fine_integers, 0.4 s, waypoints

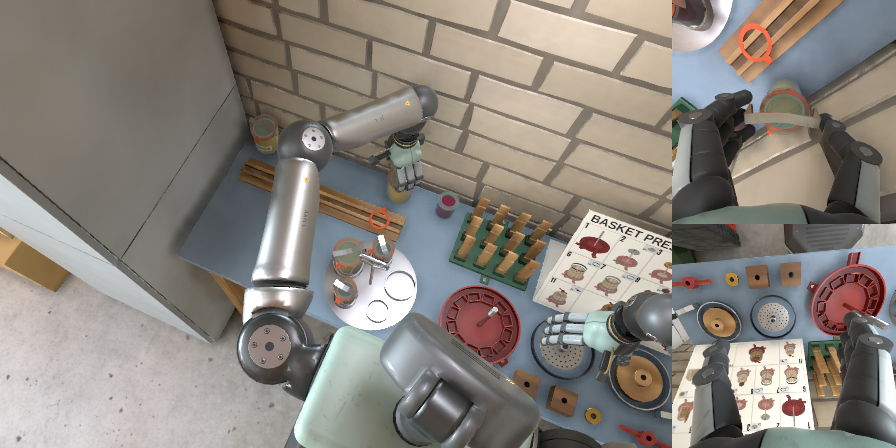R 351 -292 267, -1 0 -100, 0 100 0, 126, tips 0 -75 145, 23 74 147, 0 74 147, -23 74 147. L 649 210 146, -1 0 -100, 67 74 -1, 81, tips 0 49 145, 23 -44 147, 0 -50 147, -23 -43 147. Base. Camera -22 76 1291, 37 18 -91, 40 -91 -1
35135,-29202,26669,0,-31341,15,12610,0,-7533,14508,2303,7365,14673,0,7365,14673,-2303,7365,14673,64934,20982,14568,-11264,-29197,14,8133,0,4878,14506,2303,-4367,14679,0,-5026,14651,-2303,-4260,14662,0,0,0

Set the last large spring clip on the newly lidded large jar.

35121,-29166,26680,2,-31336,11,12610,0,-7528,14510,2303,7360,14675,0,7360,14675,-2303,7360,14675,66503,19593,15000,-11098,-29354,18,6599,0,4373,14506,2303,-4406,14680,0,-4250,14663,-2303,-4274,14662,-2,-3,-1
